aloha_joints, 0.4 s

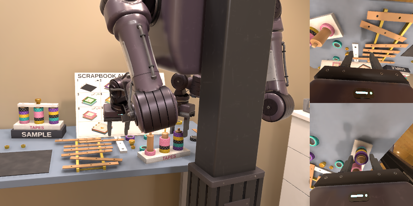R joints -21 5 -22 120 -22 -99 -75, 300 -88 91, 0 0 -100, -88 -47 0, 51. L joints -39 -3 -17 130 29 -64 -31, 337 151 105, 42 -7 -90, 18 98 0, 50. Torso joints 831. Base. Camera -691 471 472, 89 -40 -23, -41 -91 4
[-0.679, -0.054, -0.294, 2.264, 0.500, -1.114, -0.534, 0.46, -0.367, 0.087, -0.378, 2.092, -0.376, -1.731, -1.311, 0.46, 0.831, 0.000, 0.000, 0.000]

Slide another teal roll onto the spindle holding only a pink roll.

[-0.589, 0.025, -0.409, 2.210, 0.678, -1.145, -0.542, 0.49, -0.373, 0.059, -0.346, 2.131, -0.369, -1.774, -1.334, 0.46, 0.831, 0.000, 0.000, 0.000]
